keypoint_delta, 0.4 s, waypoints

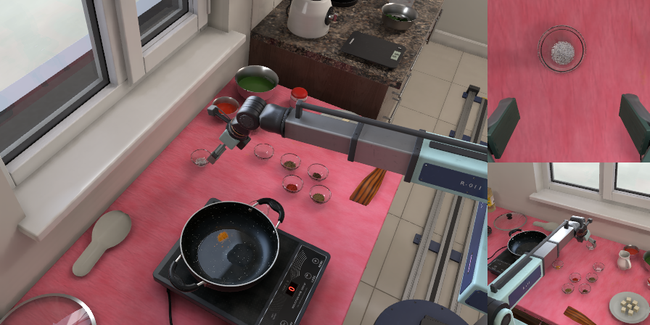R -17 1003 958, -37 90 23, 51 0 86, 96. Camera 1095, 4 74 67, 100 -6 0

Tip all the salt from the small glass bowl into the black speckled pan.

R435570529500500502502500500
